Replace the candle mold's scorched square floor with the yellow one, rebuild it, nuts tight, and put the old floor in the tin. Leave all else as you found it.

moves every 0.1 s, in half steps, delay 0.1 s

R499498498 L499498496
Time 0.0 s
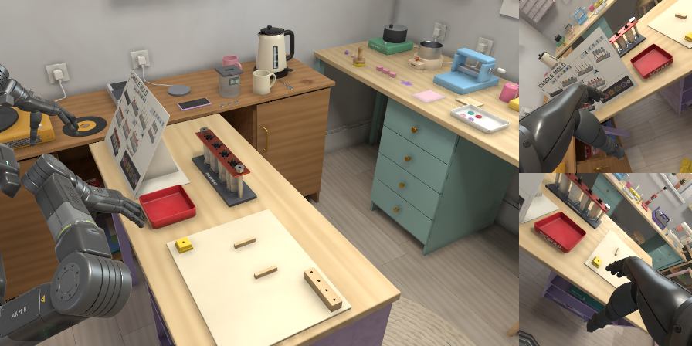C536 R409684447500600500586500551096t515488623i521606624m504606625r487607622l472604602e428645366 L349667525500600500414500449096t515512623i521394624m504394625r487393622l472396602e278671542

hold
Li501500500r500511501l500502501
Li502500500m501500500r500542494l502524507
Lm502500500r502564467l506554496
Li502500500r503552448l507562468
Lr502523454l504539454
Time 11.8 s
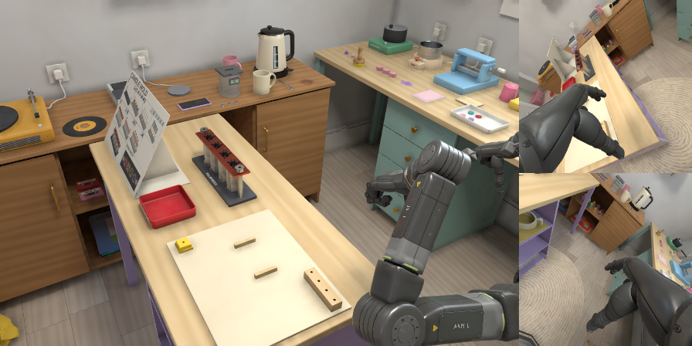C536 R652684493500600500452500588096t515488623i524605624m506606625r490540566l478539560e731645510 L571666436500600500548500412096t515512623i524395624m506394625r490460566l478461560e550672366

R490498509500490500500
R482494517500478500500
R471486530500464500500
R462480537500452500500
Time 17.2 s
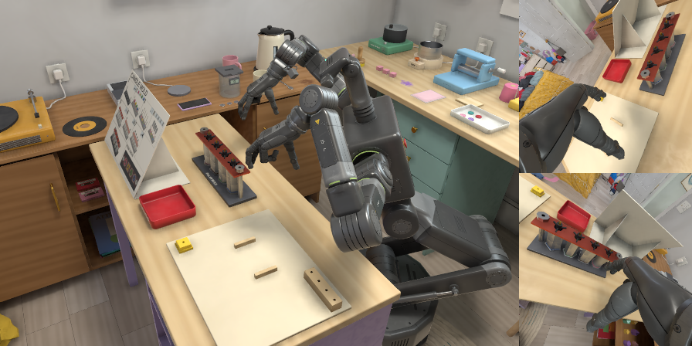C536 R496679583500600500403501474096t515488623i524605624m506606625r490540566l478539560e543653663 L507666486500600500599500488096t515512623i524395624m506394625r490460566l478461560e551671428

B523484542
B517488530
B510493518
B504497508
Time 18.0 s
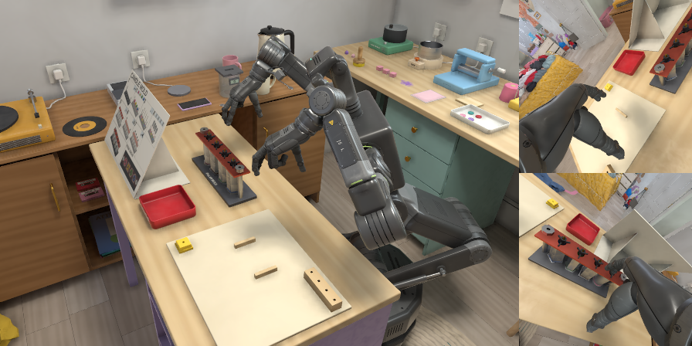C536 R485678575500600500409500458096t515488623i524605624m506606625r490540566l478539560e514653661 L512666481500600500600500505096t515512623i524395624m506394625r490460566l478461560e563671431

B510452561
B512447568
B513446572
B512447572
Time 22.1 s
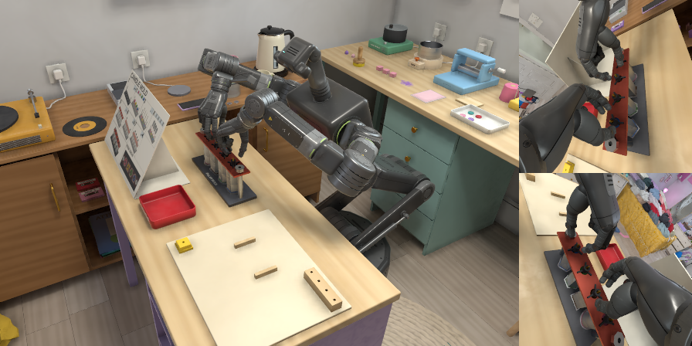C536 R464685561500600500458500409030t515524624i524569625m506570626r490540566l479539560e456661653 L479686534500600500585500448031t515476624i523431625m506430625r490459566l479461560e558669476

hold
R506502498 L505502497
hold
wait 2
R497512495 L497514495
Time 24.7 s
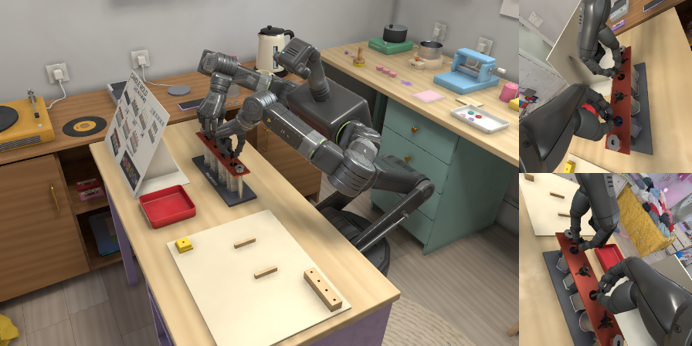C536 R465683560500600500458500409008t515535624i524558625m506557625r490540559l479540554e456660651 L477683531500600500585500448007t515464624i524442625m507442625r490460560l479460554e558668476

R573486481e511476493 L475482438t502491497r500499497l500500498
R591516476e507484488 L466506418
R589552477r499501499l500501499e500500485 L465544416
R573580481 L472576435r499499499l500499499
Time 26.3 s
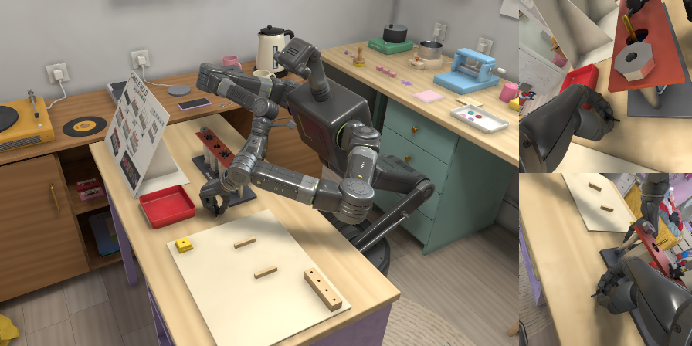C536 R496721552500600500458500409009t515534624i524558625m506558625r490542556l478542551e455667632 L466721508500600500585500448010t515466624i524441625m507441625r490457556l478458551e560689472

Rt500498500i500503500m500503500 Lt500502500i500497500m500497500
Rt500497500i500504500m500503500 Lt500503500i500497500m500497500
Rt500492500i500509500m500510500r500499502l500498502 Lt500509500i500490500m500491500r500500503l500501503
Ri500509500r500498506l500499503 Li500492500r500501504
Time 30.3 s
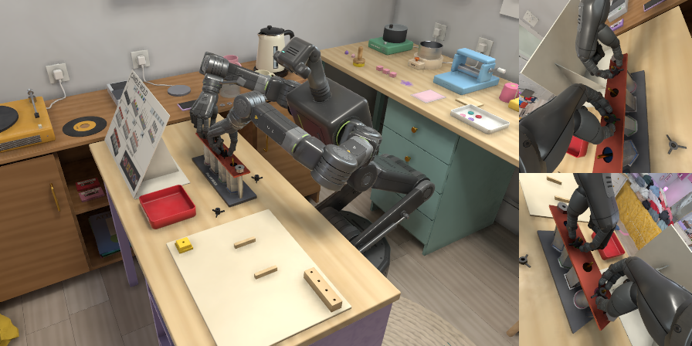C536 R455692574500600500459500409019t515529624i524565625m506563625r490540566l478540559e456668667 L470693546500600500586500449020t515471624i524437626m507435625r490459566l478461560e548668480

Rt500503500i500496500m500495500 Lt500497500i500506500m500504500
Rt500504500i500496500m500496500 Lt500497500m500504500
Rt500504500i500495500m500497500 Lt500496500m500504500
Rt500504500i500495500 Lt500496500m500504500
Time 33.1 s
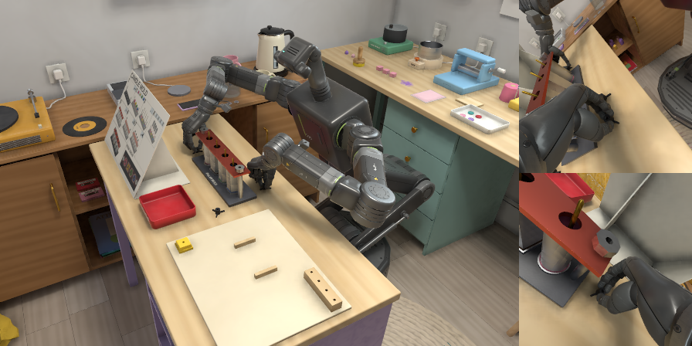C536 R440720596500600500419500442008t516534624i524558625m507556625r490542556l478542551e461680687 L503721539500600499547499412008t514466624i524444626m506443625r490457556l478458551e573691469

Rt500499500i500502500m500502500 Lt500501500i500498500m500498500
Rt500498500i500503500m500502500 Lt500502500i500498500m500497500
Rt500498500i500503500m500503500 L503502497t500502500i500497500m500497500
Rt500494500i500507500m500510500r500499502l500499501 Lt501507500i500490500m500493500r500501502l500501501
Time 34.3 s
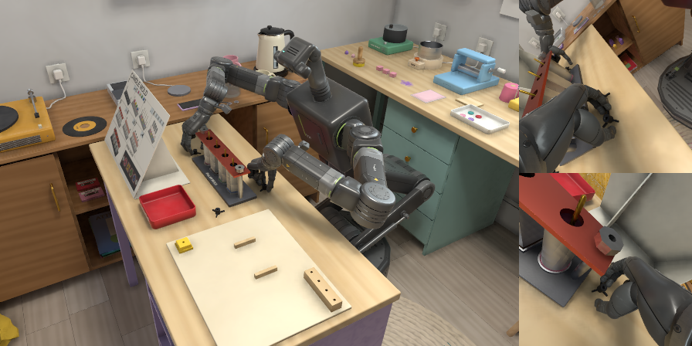C536 R441721596500600500419500442032t515524624i524571625m506570626r490540563l479539558e461680687 L503721539500600499547499412031t515476624i524430626m506430625r490459565l479461559e573691469

R504468499r500500502l500500501 L501470498
R506456498r500500502 L501458496
R507444494500504500500 L498450494501496502500
R508430490500516500500 L491442490501490502500
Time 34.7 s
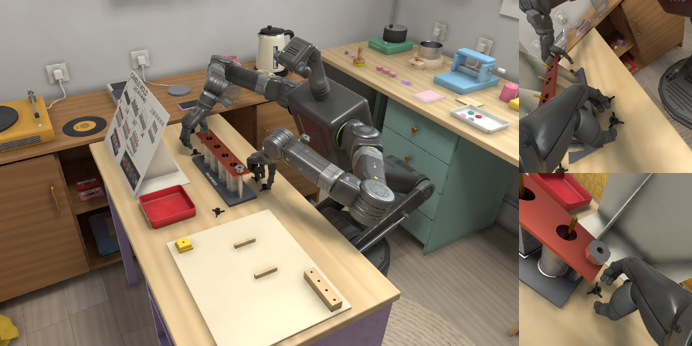C536 R441714596500600500419500442040t515519624i524575625m507575626r490540565l478539560e461678687 L502714539500600499548499412040t515481624i524426626m506426625r490459566l478461559e572689469

R511416487500526500500 L488434487502482499500e471460508
R514408484500530500500e501448473 L483426482502474499500e472452510
R517412479500536500500e503442464 L478418479500468500500e468446513
R522430475501546502500 L471416475500464500500e467444515
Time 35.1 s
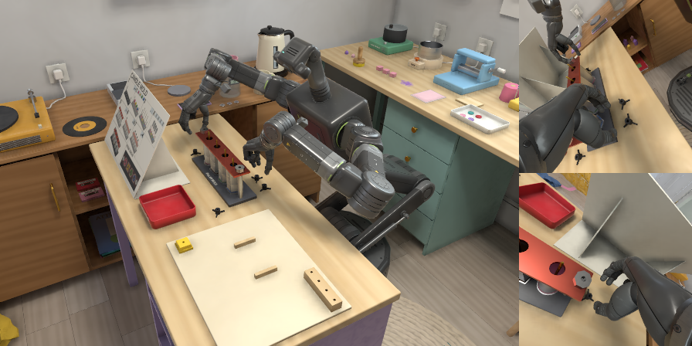C536 R443696593500600499409500458040t515519624i524575625m507575626r490540566l478539560e459669679 L499700536500600500560500420040t515481624i524426626m506426625r490459566l478461559e571682470

R524456473502554499500 L465426470500460500500
R523476471502556499500e509448448 L462442467500454500500
R523488471500556500500e519442454 L460466465500450500500
R524492473501558502500e525440454 L457488464501448502500
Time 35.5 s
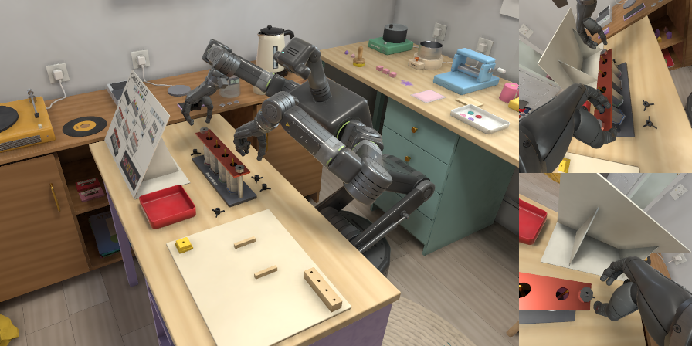C536 R448687587500600500400500500040t515519624i524575625m507575626r490540566l478539560e461652661 L490684529500600500584500446040t515481624i524426626m506426625r490459566l478461559e568672472

R521496476500550500500e520458459 L462506467499454502500
R516498481500536500500e512478476 L471514475498464501500
R510500489500522500500e509486496 L481512484500478500500
L494508493501490502500
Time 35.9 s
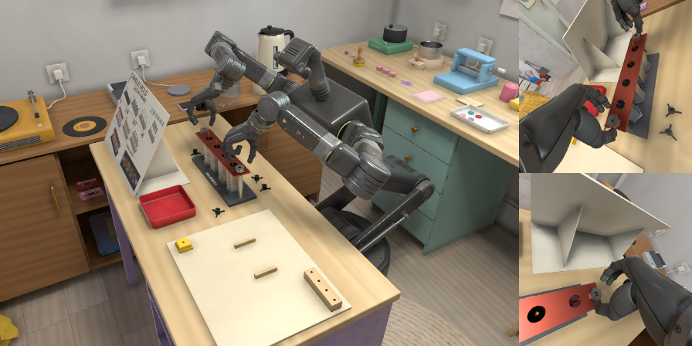C536 R450686584500600500404500526040t515519624i524575625m507575626r490540566l478539560e465645653 L483686524500600500595500469040t515481624i524426626m506426625r490459566l478461559e567670473

hold
hold
hold
R501512498 L502514499
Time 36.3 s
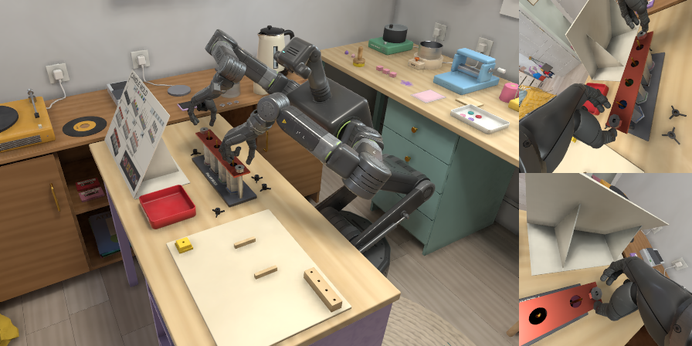C536 R451686583500600500404500529040t515519624i524575625m507575626r490540566l478539560e466643651 L483686523499600500596501471040t515481624i524426626m506426625r490459566l478461559e567670473

R501524498 L502526499
R503532497 L504534499
R503530497t500503500i500498500m500497500 L504530499t500497500i500504500m500502500
R504522499t500509500i500492500m500491500 L504522499t500492500i500509500m500508500
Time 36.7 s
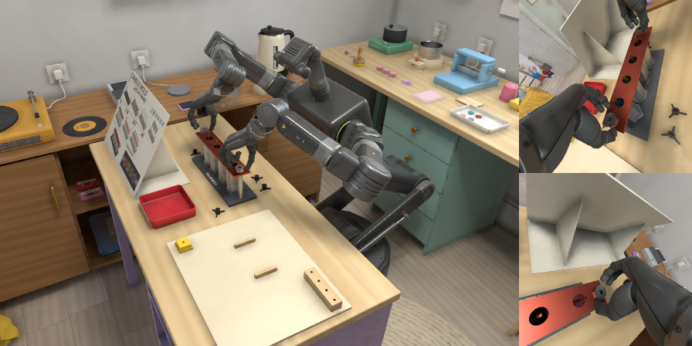C536 R451692583500600500404500528040t515520624i524574625m507574626r490540566l478539560e464646651 L483692524499600500596501471039t515480624i524426626m506426625r490459566l478461559e568673472

R502510499t500512500i500489500m500487500 L503512497t500488500i500513500m500511500
R502504499t500511500i500489500m500489500 Lt500489500i500506499m500512500
Rt500501500i500495500m500499499 Lt500497500i500504499m500505500
Rt500505498i499499499m500496498 Lt501496499i499505499m500501499
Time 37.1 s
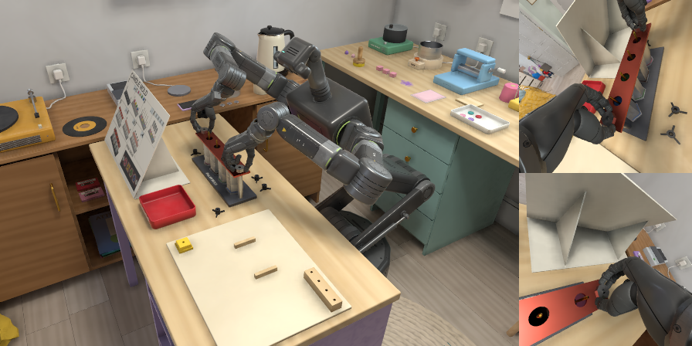C536 R450693583500600500404500528023t515527625i525565626m507566627r490540566l478539560e464646651 L483693523499600500596501471023t515473625i524434625m506435626r490459566l478461559e568673472

Rt501517495i498494498m499491496r500500498l501500498 Lt501486496i498510498m500506497r500500498l501500498
Rt502526491i498490497m499486495r500500497 Lt502480494i498512497m500509496r500500497
Rt502520494i499491498m499489496l501500497 Lt502481494l501499497
Rm500489496r500500497 Lt502480494i498513496m500510496r500500497
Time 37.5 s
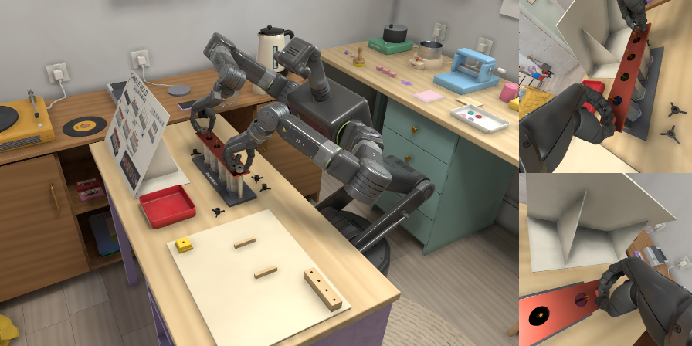C536 R451693583500600500404500528021t515529624i524565625m506565625r491540564l479539558e464646651 L483693523499600500596501471021t515472624i524436626m506435625r490459564l479461558e568673472

R502500499500486500500r500500497l501500497 L502502499500488500500r500500497l501500498
R502500499500462500500 L502502499500462500500t502479493i497514496l500500498
R501500498500438500500t501520494r499500497l500500498 L502502499499438498500m500510496r500500497l500500498
R503500497500418500500i498492497l500500498e489542592 L501502498500418500500t503478493l500500498e461446525
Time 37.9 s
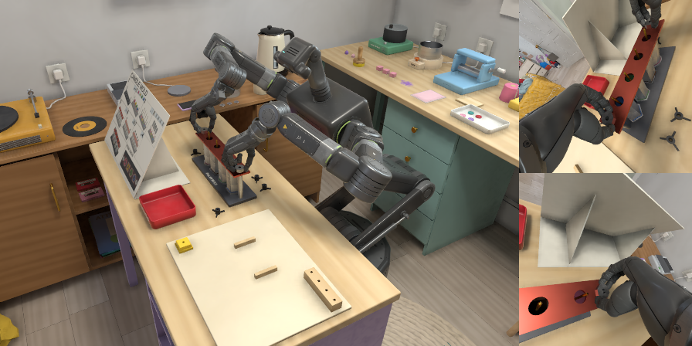C536 R451693583500600500400500504020t518529624i524564625m506564625r491540560l480539555e463649657 L483693524500600500600500495020t514471624i524437626m506436625r490460560l479460555e567670473

R503500497500408500500t498522492i498490496m500488495r500501497l500500498 L501502498500408500500m500511496r500499497l500499498
R502500499500404500500t497520493i498492497m500489496l500501498 L503502497500404500500t505475491i497514495l500499498
R502500499500410500500t497520493r500501498 L503502497500410500500m500512495r500499498l500499498e428440550
R502500499498422501500t497523492i498490497m499488495r499501498l500501499e502552570 L504502499500422500500t505473490i497515495r500499498
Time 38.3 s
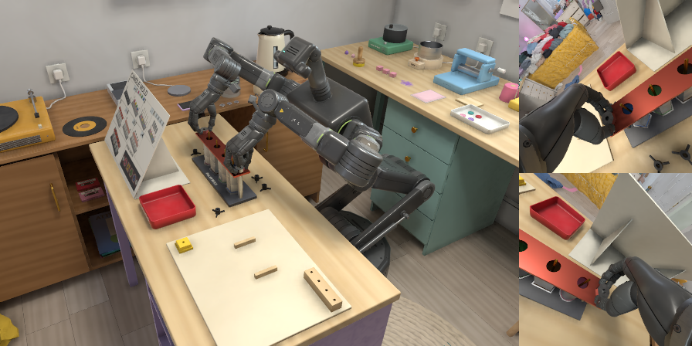C536 R451693583500600501414501448020t518529624i524564625m506565625r491541558l479540552e461656669 L483693524500600500586500551020t514472624i524437626m506436625r490459558l479459552e562663477

R501500498498446501500t498526490i499489496m499486494l500501499 L504502499500446500500l500499499
Rt498527489i499488496r500501499 L502502499500474500500t504472490i497516495m499513495r499499499
R501500498500494500500r500502499l500501499 Lr499499499
Ri498489497 Li497516494
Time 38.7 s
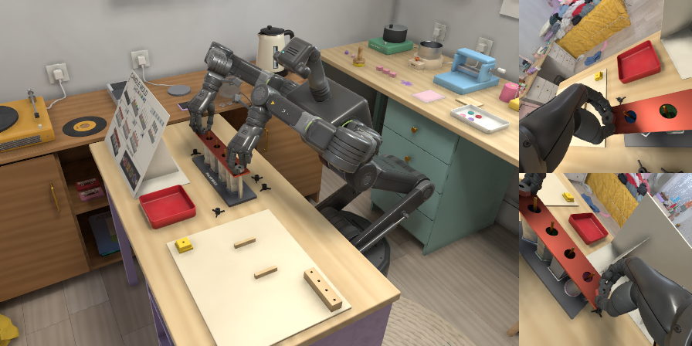C536 R451693583500600500435500424019t517529624i524563624m505564625r490542556l478541551e461662676 L483693524500600500565500576020t515471624i524437626m506436625r490458556l478458551e555656482

hold
Rt498521493i498492498m500489496 Lt503479493i498512496m500509496
Rt499507498i500497499m500496499 L503502497t501493498i499504499m500503499
Rt500499500i500500499m500501500r500499500 Lt500501500i500499500m500499500
Rt500499500i500501500m500501500 Lt500501500i500499500m500499500
Rt500499500i500502500m500502500 Lt500501500i500498500m500498500
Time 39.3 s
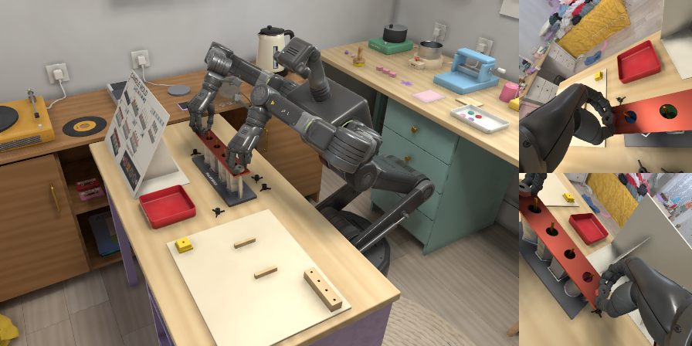C536 R451693583500600500435500424024t517527624i524564625m505566626r490542556l478542551e461662676 L483693523500600500566500576024t515474624i525435626m505435625r490457556l478458551e555656482

Rt500499500i500503500m500503500 Lt500502500i500498500m500498500
Rt499495500i500506500m500506500r500500502l500499501 Lt500505500i499493500m500494500r500501502l500501501
Rt498493500i500507501m500506500r500499504l500499503 Lt500508500i499491499m500492500l500500503
Rm501505500r500498507 Lt500505500i499493499m501494500r500502506l500501504
Rt499497500l501499506 Li500498500r500501504l501503504
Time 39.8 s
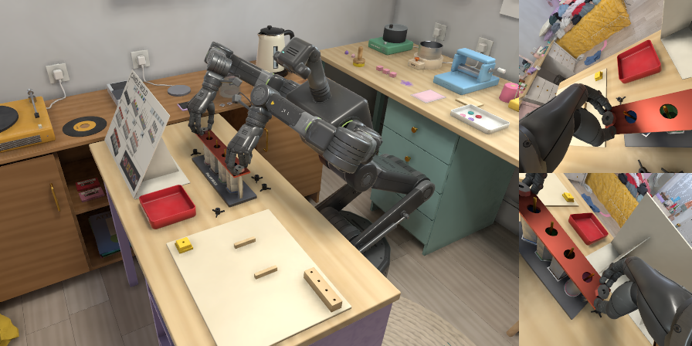C536 R450693583500600500435500424033t517523624i524570625m505571626r490542557l478541552e461662676 L483693523500600500565500576034t515478624i524429626m505429625r490458557l478459552e555656482

Rt499500500i499501500r500500504l500500504 Ll501502505
Rr500501503l500500503 Lt501499500i500501500r500500502
R504500499500504500500r500500502l500500502 L502502499500506500500r500500502
R504500499500522500500i500501500r500500502 L502500499500534500500r500500502l501500502
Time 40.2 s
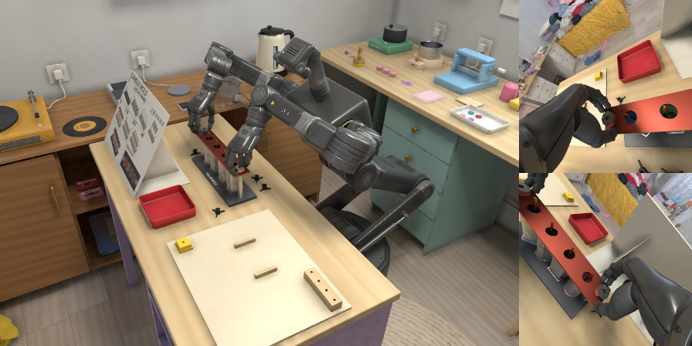C536 R451693583500600500435500424038t515520624i523573626m506574626r490541564l478540557e461662676 L483693523500600500566500575039t515480624i524427626m506426625r490459562l478461558e555656482

R504498499500544500500 L504500499500566500500r500500502
R503498497500566500500r500500501l501500501 L505500497500584500500r500500502
R503500497502582499500e507462465 L503500497501582502500r500500502e527534476
R501500498502586499500l500499501 L501502498501552502500
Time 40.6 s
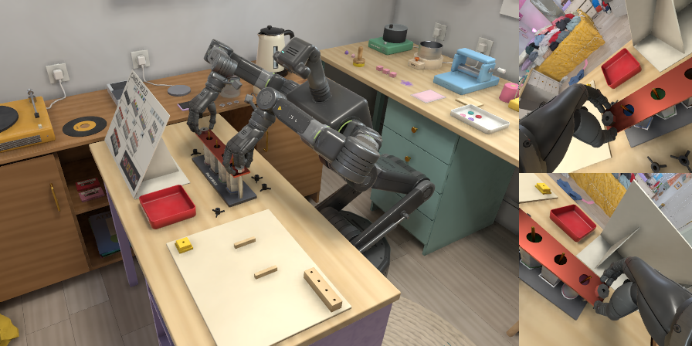C536 R451693583500600500412500452038t515520624i524573626m506574626r490541566l479540559e461655668 L483693523500600499593500538038t515480624i524427625m506426625r490459565l479461560e564665475

R500500500501588502500l500499501
R500500500501588502500
R502500499500588500500e510472444
R503500497500586500500e521462447
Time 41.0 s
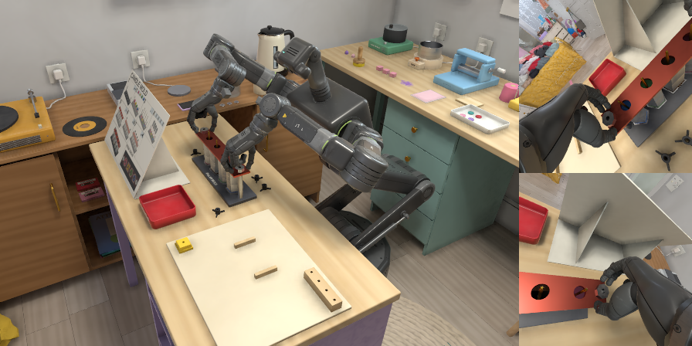C536 R450693583500600500400500506038t515520624i524573626m506574626r490540566l478539560e463648657 L483693523500600499597500523038t515480624i524427625m506426625r490459566l479461560e565666475

R503500497501586502500e533452452
R503500497501576502500e533460460
R502500499500562500500
R502500499500534500500 L502500499
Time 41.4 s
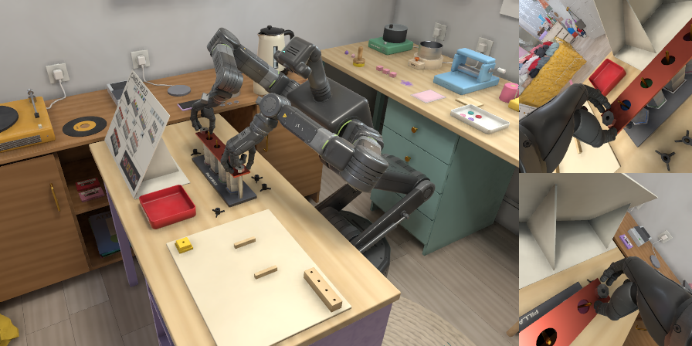C536 R451693583500600500421500561038t515520624i524573626m506574626r490540566l479539560e469639643 L483693523500600500597500523038t515480624i524427625m506426625r490459566l479461560e565666475

R502500499500512500500
hold
hold
hold
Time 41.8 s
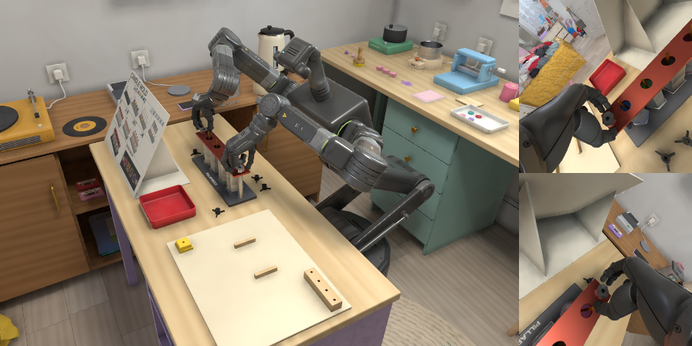C536 R451693583500600500431500573038t515520624i524573626m506574626r490540566l479539560e470638640 L483693524500600500597500523038t515480624i524427625m506426625r490459566l479461560e565666475

R486502502 L492502486
R475502507 L482502480502500499500
R490502517 L483502498
R515500525 L486502524
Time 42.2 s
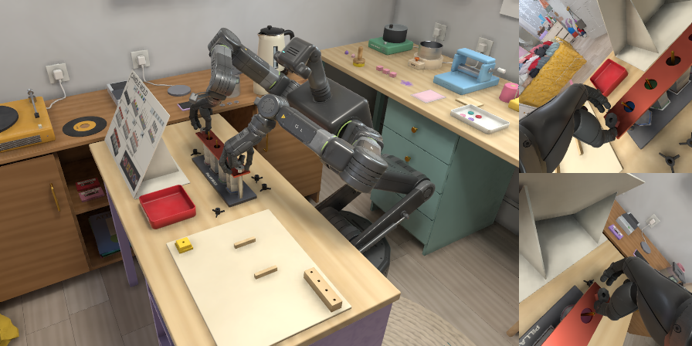C536 R448693584500600500431500572041t514517625i524573626m506574626r490540566l479539560e469639642 L481693521500600500597500523041t516483625i524427625m506426625r490459566l479461560e564666475

R517500533 L479502530t500495500
R501500537t499506500e497500552 L470500520t502493500
R480500532t499507499 L464500497t503490499
R463500518t500509499 L465500476t501488499
